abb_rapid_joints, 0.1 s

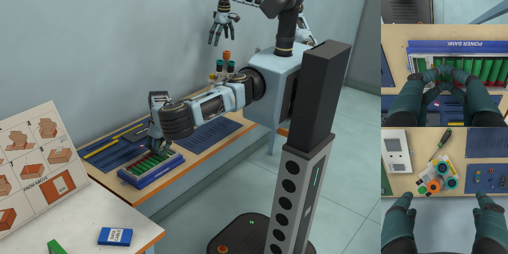R joints 123 45 -106 82 -68 101 126, 511 -256 317, 0 0 -100, 0 100 0, 112, tips 19 -66 131, 19 66 131, -19 66 131, -19 -66 131. L joints 80 93 -98 131 -102 76 130, 329 343 52, 0 0 -100, 0 100 0, 0, tips 18 5 131, 19 -5 131, -19 -3 129, -19 8 131. Torso joints 634. Base. Camera -564 1216 901, 56 -66 -51, -75 -66 3
T_ROB_R: MoveAbsJ [123.0,44.8,-105.8,81.9,-68.2,101.0,126.0], vmax, fine, tool0;
T_ROB_R: g_MoveTo 111.7;
T_ROB_R: Set_thumb [18.6,-65.9,131.1];
T_ROB_R: Set_index [18.6,65.7,131.2];
T_ROB_R: Set_middle [-18.6,65.7,131.2];
T_ROB_R: Set_ring [-18.6,-65.7,131.2];
T_ROB_L: MoveAbsJ [79.8,92.7,-98.3,131.5,-102.2,75.9,130.5], vmax, fine, tool0;
T_ROB_L: g_MoveTo 0.0;
T_ROB_L: Set_thumb [18.2,5.0,130.8];
T_ROB_L: Set_index [18.6,-5.3,131.0];
T_ROB_L: Set_middle [-18.6,-2.7,129.4];
T_ROB_L: Set_ring [-18.6,7.8,130.9];
Set_torso [634.3];
Set_base [0.0,0.0,0.0];

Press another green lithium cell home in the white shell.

T_ROB_R: MoveAbsJ [122.9,44.7,-105.8,81.7,-68.2,101.0,126.0], vmax, fine, tool0;
T_ROB_L: MoveAbsJ [78.8,93.0,-98.9,130.2,-102.9,74.4,129.1], vmax, fine, tool0;
T_ROB_L: Set_thumb [18.2,-8.9,123.8];
T_ROB_L: Set_index [18.6,14.3,119.9];
T_ROB_L: Set_middle [-18.6,13.3,120.0];
T_ROB_L: Set_ring [-18.6,-11.5,120.3];
